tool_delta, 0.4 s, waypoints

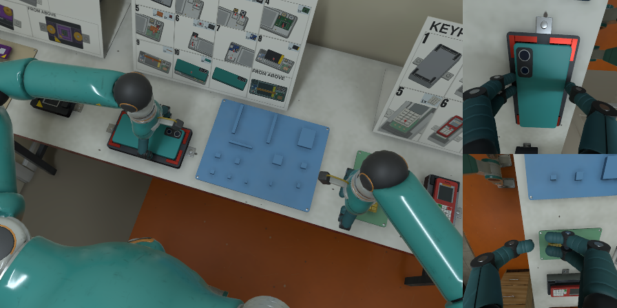R 235 853 184, 0 100 1, 30 -1 96, 15, tips 0 -17 130, 12 15 131, -12 15 131. L -193 910 361, -1 100 1, -30 1 -95, 77, tips 0 49 145, 12 -45 147, -12 -46 147. Base. Camera 1794, -1 94 33, 100 1 0

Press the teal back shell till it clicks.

R500500500500500500501t500500500i500501500m500500500 L500500495500500500502i500498500m500498500 B500500500
